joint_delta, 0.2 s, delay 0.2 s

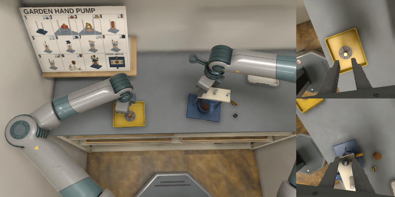R joints 116 24 -107 102 -68 80 20, 574 -75 1027, 0 0 -100, 79 -61 0, 34. L joints 97 51 -95 118 94 -88 -33, 530 253 936, 0 0 -100, 98 -18 0, 32. Torso joints 653. Base. Camera 208 165 1916, 35 -1 -94, -2 -100 0

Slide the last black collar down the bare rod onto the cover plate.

R541559510526528538517500 L500500500500500500501500
